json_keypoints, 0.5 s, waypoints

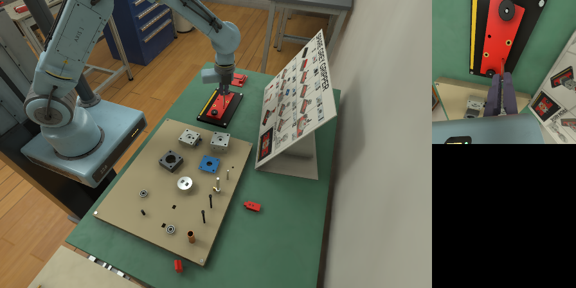R 471 334 75, 0 1 -100, 87 50 1, 5. Base. Camera 712 -303 602, -26 58 -77, 92 38 -2
{"arm": {"points": [470.8, 332.1, 195.2, 460.2, 327.6, 75.1, 481.7, 339.9, 75.3]}, "base": [0.0, 0.0, 0.000]}

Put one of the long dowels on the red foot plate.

{"arm": {"points": [471.0, 328.9, 178.8, 462.4, 326.6, 58.7, 479.7, 336.5, 58.9]}, "base": [0.0, -0.2, 0.000]}
